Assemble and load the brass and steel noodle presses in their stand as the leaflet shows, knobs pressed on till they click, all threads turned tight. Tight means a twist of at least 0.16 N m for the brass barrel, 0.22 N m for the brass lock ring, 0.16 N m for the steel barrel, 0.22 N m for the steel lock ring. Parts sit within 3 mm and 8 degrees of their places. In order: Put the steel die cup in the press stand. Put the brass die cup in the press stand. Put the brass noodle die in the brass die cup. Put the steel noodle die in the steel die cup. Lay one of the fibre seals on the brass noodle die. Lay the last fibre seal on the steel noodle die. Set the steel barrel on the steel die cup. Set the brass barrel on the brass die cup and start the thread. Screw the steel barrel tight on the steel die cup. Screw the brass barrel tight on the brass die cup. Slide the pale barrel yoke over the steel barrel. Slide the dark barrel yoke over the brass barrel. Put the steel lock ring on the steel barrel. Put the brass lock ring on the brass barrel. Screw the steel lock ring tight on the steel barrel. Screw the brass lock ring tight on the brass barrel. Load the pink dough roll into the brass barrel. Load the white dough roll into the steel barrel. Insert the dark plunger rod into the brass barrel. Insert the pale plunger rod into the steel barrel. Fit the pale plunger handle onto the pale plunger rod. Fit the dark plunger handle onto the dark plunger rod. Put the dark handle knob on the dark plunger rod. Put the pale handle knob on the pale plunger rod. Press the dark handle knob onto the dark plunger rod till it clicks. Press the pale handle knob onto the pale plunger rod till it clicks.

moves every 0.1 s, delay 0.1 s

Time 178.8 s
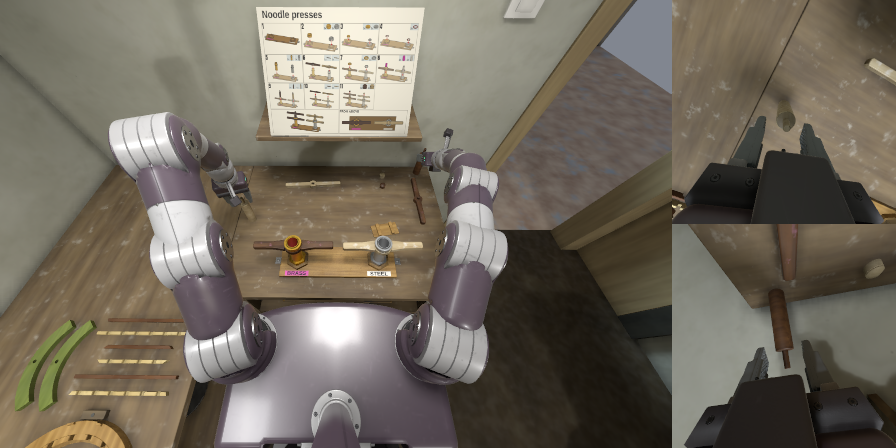C556 R594658437497562579400500496049e576593332 L419657374494598517595500532050e439554316 E500557

R500510514 L499520502
R500505508 L499512500
R500502503 L499505499
hold
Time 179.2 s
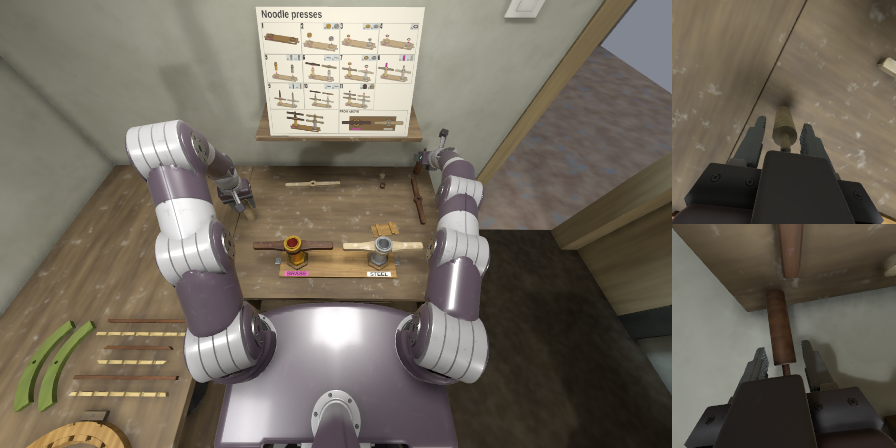C557 R593664444497562579400500496049e576604336 L419667376494598516595500532050e437560320 E500557

hold
L500499499500500500469
hold
hold
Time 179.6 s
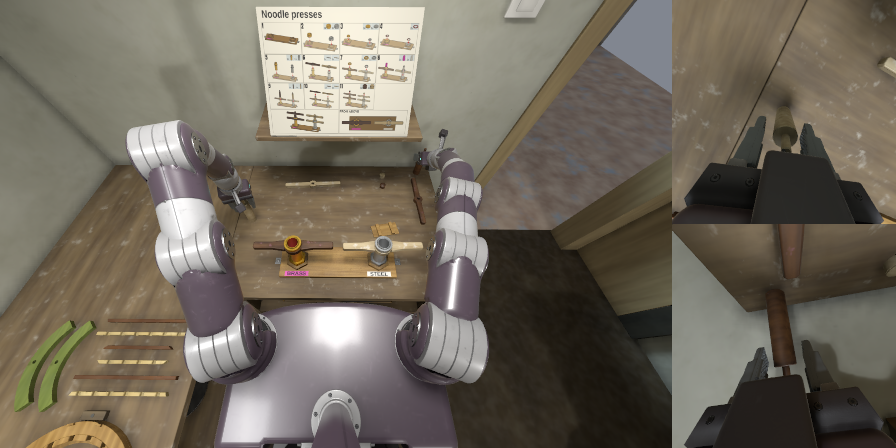C557 R594664444497561579400500496049e576605336 L419667376494598516595500532035e437560320 E500557

hold
R499499498500500500470
hold
hold
